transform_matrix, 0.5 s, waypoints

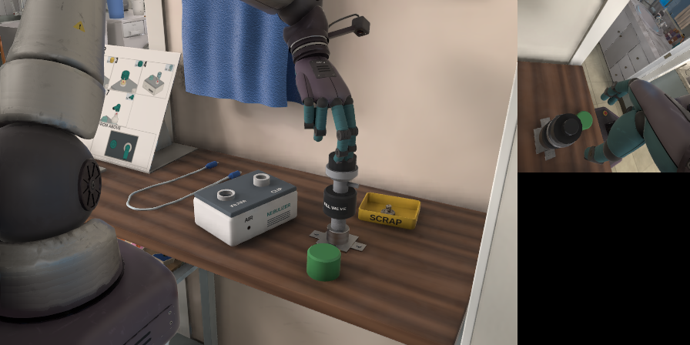R 513 -107 205, 0 0 -100, -67 -74 0, 80, tips 14 -1 124, 24 94 125, 7 94 125, -10 41 65, -22 39 59. Base. Camera -189 -396 489, 78 47 -41, 51 -86 -1
matrix: 0.743 -0.670 0.000 0.513 -0.670 -0.743 0.000 -0.107 0.000 0.000 -1.000 0.205; gripper: 0.080; thumb: 0.014 -0.001 0.124; index: 0.024 0.094 0.125; middle: 0.007 0.094 0.125; ring: -0.010 0.041 0.065; little: -0.022 0.039 0.059
base: 0.000 0.000 0.000

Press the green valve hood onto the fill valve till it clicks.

matrix: 0.999 0.033 -0.002 0.460 0.033 -0.999 0.001 -0.126 -0.002 -0.001 -1.000 0.097; gripper: 0.079; thumb: 0.015 0.000 0.124; index: 0.024 0.094 0.126; middle: 0.007 0.095 0.125; ring: -0.010 0.040 0.065; little: -0.021 0.039 0.059
